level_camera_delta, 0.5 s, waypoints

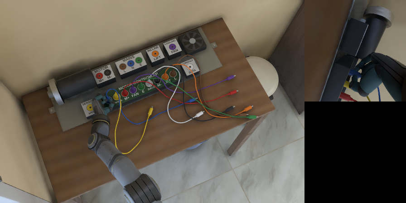R -175 1380 534, 55 44 71, -74 -12 66, 0, tips 11 31 89, 15 48 91, 5 38 53. Base. Camera 1424, -1 94 35, 100 1 0

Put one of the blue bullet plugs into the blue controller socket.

R498484496494500493503t500497499i500501500m500500500 B500500500
